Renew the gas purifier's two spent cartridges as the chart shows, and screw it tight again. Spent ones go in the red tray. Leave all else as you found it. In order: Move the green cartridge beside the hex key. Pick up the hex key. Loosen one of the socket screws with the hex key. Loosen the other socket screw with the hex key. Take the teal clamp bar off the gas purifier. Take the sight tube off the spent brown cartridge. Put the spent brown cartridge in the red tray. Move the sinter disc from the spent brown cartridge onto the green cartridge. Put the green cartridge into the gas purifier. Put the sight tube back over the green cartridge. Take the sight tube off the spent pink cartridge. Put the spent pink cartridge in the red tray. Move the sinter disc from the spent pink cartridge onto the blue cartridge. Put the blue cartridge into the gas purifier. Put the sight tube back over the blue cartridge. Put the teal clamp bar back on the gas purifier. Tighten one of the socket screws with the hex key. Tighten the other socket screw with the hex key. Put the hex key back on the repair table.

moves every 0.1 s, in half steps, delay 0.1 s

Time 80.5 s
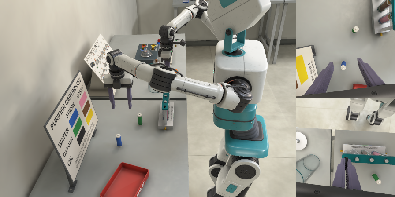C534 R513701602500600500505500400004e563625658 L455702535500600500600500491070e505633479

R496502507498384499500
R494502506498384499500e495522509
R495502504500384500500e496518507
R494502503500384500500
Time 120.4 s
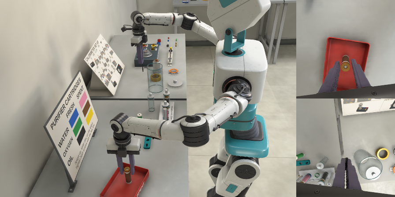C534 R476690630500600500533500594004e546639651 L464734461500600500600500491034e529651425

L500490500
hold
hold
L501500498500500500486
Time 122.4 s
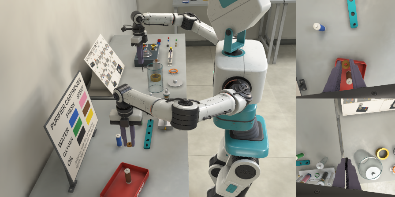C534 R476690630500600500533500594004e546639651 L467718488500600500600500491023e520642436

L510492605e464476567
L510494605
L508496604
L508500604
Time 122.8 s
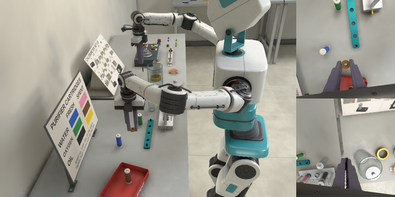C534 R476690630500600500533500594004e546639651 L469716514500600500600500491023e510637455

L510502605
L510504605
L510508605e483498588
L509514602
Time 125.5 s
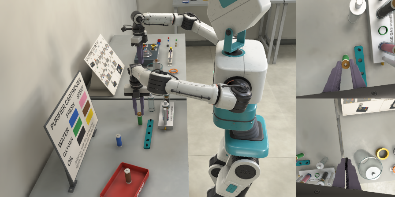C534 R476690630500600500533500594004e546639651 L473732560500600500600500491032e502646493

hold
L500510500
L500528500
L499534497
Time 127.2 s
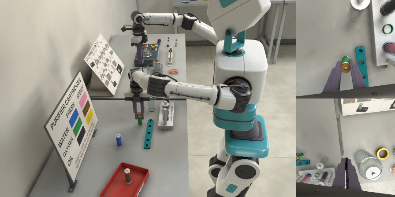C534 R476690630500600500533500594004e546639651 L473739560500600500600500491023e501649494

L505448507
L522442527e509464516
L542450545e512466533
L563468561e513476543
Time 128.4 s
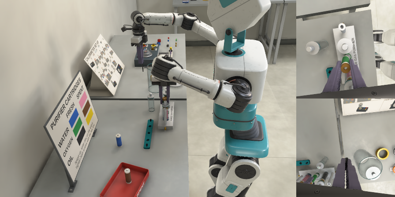C534 R476690630500600500533500594004e546639651 L508728577499600500600501491023e507637506

L502520501
L498510499
hold
hold
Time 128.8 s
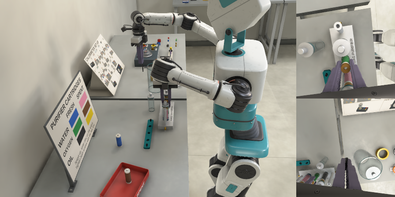C534 R476690630500600500533500594004e546639651 L510732577500600500600500491023e506639507

L500500500500500500513
hold
hold
hold
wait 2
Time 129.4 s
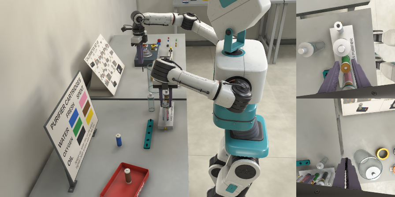C534 R476690630500600500533500594004e546639651 L509732577500600500600500491036e506639507

L500486500
L500458500
L493432505507500499506
L481418519520500497500
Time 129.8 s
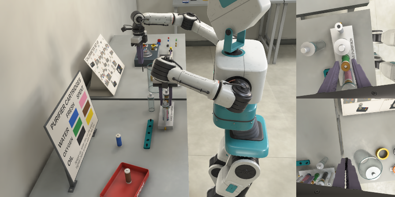C534 R476690630500600500533500594004e546639651 L509726577500600501600500491036e507635504

L459424535531500496531
L433444553536500496500
L423476561536500496526
L426508558536500496500e482548483
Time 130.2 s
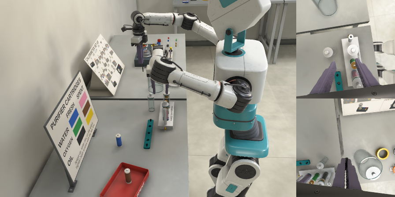C534 R476690630500600500533500594004e546639651 L501712585502598521600500491067e505635496

L444530543529500497500
L470536523519498499500
L491530509511498501500
hold
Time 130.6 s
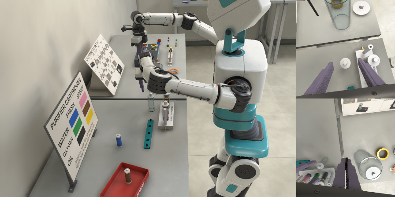C534 R476690630500600500533500594004e546639651 L488718594504591541600499492072e501646493

hold
hold
hold
L499524502500500500487
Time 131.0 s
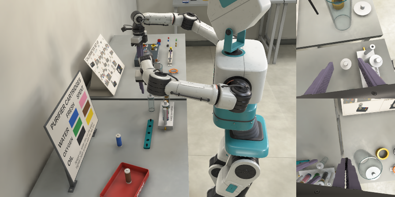C534 R476690630500600500533500594004e546639651 L488718594503591542600500492072e501646493

L499550502500500500475
L502574501
L500584500500500500472
L500572500
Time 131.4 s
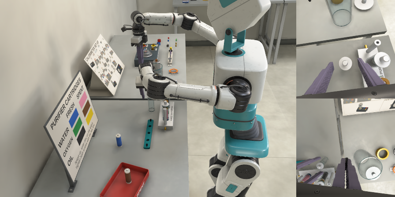C534 R476690630500600500533500594004e546639651 L488731594504591542600500492060e501651494

L500548500
L500522500
hold
hold
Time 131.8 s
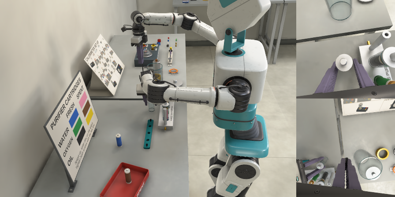C534 R476690630500600500533500594004e546639651 L488739594504591542600500492044e500658495

L500500500500500500485
hold
hold
hold
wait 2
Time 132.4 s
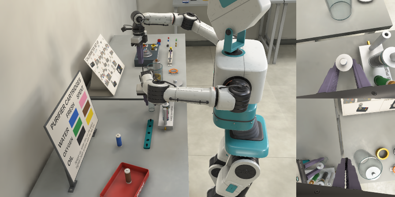C534 R476690630500600500533500594004e546639651 L488740594504591542600500492036e500658495

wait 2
L500476500500500500490
L500448500
L505422496
L511408492e506446485
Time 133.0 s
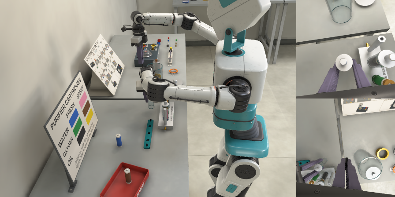C534 R476690630500600500533500594004e546639651 L488732594503591542600500492035e500655494

L520404483e509440475
L531408476e511442467
L543420466
L553434456
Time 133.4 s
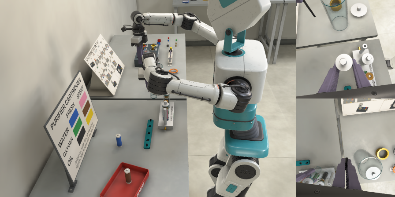C534 R476690630500600500533500594004e546639651 L494712590503591542600501492035e502642489

L560460450
L560486450
L548520460
L532548474
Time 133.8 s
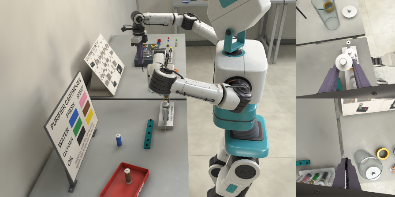C534 R476690630500600500533500594004e546639651 L507706579503591542600501492035e505634476

L517572489
L506584497
L501586498e489532512
L500576500
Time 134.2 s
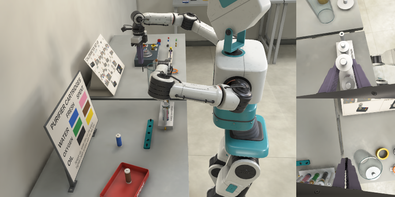C534 R476690630500600500533500594004e546639651 L510723577504591542600500492035e503641477

L500554500
L500534500
L500522500
L500516500
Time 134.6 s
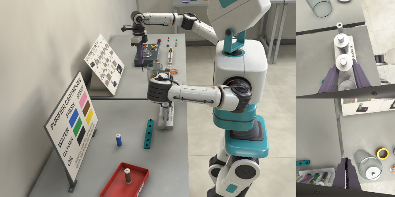C534 R476690630500600500533500594004e546639651 L510732577504591542600500492035e502645478

hold
hold
L500502500500500500517
hold
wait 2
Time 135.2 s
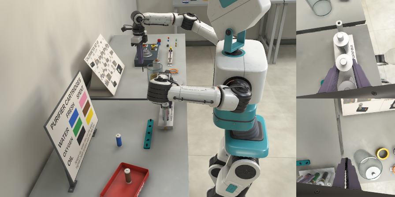C534 R476690630500600500533500594004e546639651 L510733577504591542600500492035e501646479

L500500500
hold
L500494500
L500474500
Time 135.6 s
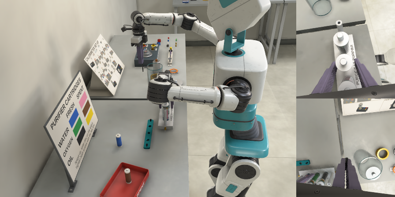C534 R476690630500600500533500594004e546639651 L510733577504591542600500492052e501646479

L500452500
L500430500
L498418495500500500513
L498422474e516464465
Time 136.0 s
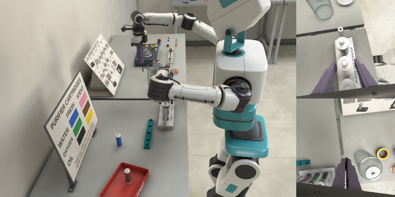C534 R476690630500600500533500594004e546639651 L510721577503591542600500492052e503640475

L495436454500500500520e518472449
L494460443e518488437
L496486444e516500440
L497508462
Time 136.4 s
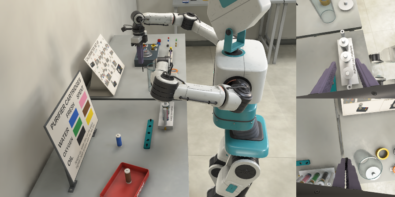C534 R476690630500600500533500594004e546639651 L509710569503590542600500492067e507636466

L498520483
L498518495
hold
hold
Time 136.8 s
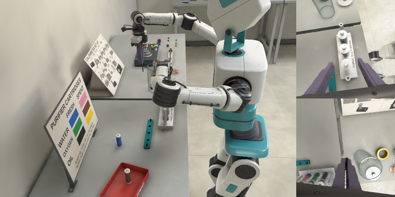C534 R476690630500600500533500594004e546639651 L508712563503591542600500492072e508638461

hold
L502522501500500500487
L502548501500500500475
L500574500
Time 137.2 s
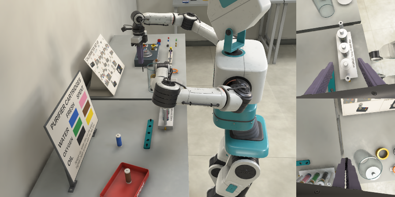C534 R476690630500600500533500594004e546639651 L509718563503591542600500492072e507640461

L500586500500500500472
L500570500
L500546500e494516508
L500522500
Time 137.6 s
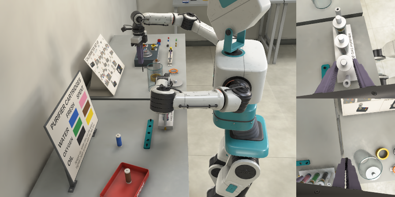C534 R476690630500600500533500594004e546639651 L508732563504591542600500492044e504646464

L500506500
hold
L500500500500500500485
L500500500
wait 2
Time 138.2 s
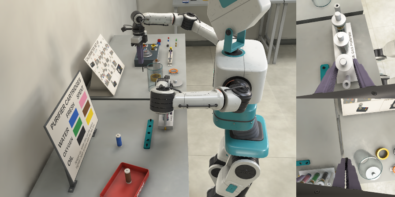C534 R476690630500600500533500594004e546639651 L508733563504591542600500492044e504647464

hold
hold
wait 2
L500484500500500500490
L500466500
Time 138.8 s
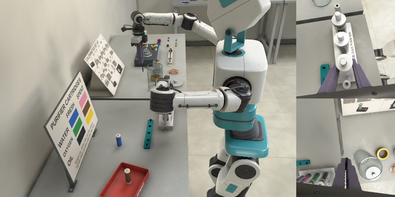C534 R476690630500600500533500594004e546639651 L508732563503591542600500492036e504646464

L500438500
L500416500
L501406498
L500406496e519458485
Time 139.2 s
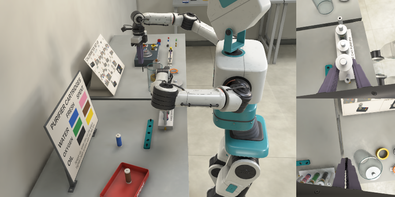C534 R476690630500600500533500594004e546639651 L508715563503591542600500492035e507639461

L497412480e523464474
L496422460e526478455
L495454441e527498440
L493490428e528516434
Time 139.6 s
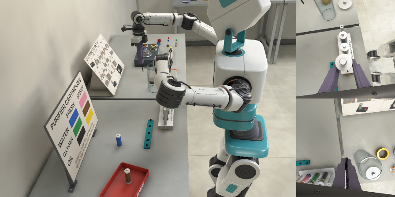C534 R476690630500600500533500594004e546639651 L508700555503591542600500492035e513634451

L493530428e527532433
L493562433e524540442
L494584447e515544458
L496596464e506542476
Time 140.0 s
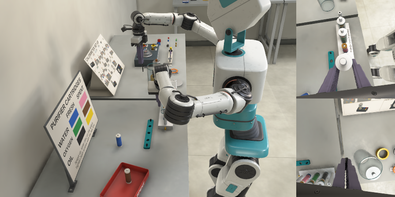C534 R476690630500600500533500594004e546639651 L506711541504590543600500492035e518643439

L499600477
L499600486
L499588493
L501570498
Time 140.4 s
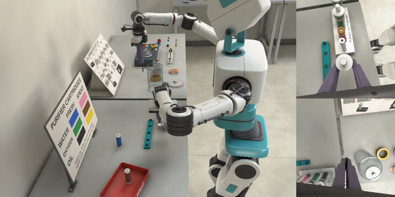C534 R476690630500600500533500594004e546639651 L506733537504591542600500492035e517652437

L500546500
L500524500500500500517
L500510500
hold
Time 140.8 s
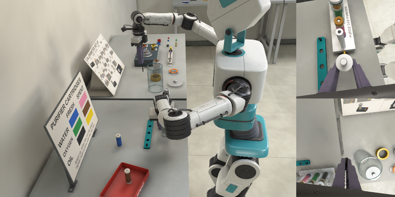C534 R476690630500600500533500594004e546639651 L506740537504591542600500492035e516655438

L500500500
hold
hold
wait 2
L500478500
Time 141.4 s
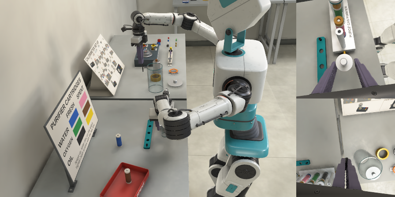C534 R476690630500600500533500594004e546639651 L506740537504591542600500492052e516655438

L500452500e508474493
L500432500e511466492
L499420502497500501500e510464494
L501422514488500501500e490452527
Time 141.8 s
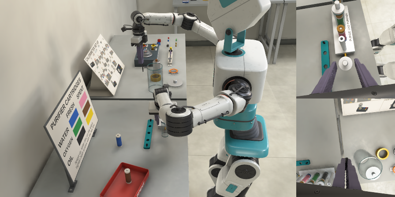C534 R476690630500600500533500594004e546639651 L506728537503591542600500492052e517651437

L504432531478500502497e470440565
L505446555471500503500e456432608
L505460571470500502497e457434638
L507478581470500502500e467446652
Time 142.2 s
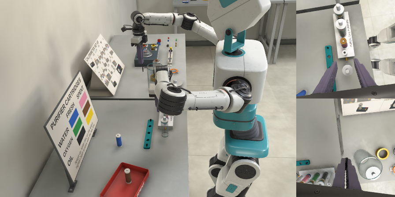C534 R476690630500600500533500594004e546638651 L507713548502597523600500492049e509635458

L509494582471500503500
L507516567474502502500
L505534546478502502500
L502538522487500502500
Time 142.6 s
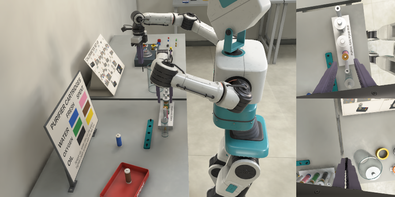C534 R476690630500600500533500594004e546639651 L508716562501600502600499491049e506631488

L501532507495500502500
L500518500499500502500
hold
hold
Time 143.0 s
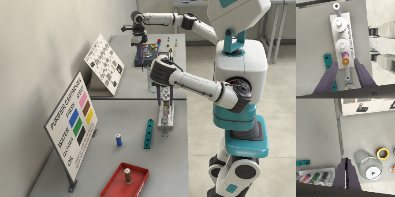C534 R476690630500600500533500594004e546639651 L508720563500600500600500491049e506633491

L500512500500500500496
L500528500500500500486
L500542500
L500548500500500500483
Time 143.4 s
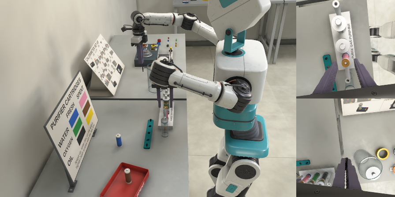C534 R476690630500600500533500594004e546639651 L508724563500600500600500491049e505634492

L500540500
L500526500
L500514500
hold
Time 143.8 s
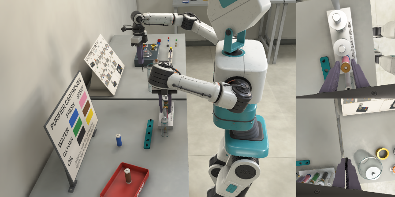C534 R476690630500600500533500594004e546639651 L508732563500600500600500491032e504638493

hold
L500498500500500500485
hold
L500500500
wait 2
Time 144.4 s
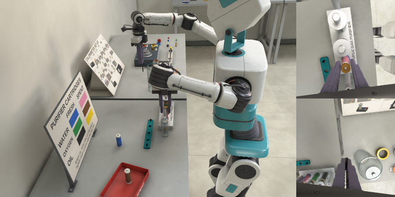C534 R476690630500600500533500594004e546639651 L508732563500600500600500491023e504638493

hold
hold
L500500500500500500491
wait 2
L498484499
L493470501
L469472504e503488495
